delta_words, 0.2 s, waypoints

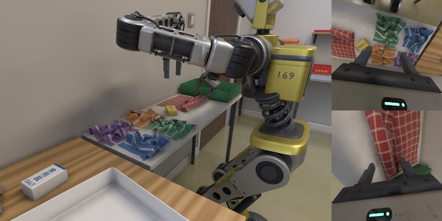R 217 337 1184, -39 88 27, -72 -48 51, 69. L 31 161 868, 0 100 0, -58 0 -82, 79. Base. Camera 413, 0 35 94, 100 -1 0

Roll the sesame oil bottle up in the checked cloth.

R left 14 down 27 away 10 tipaway 0 L right 0 tipaway 0 B499500500
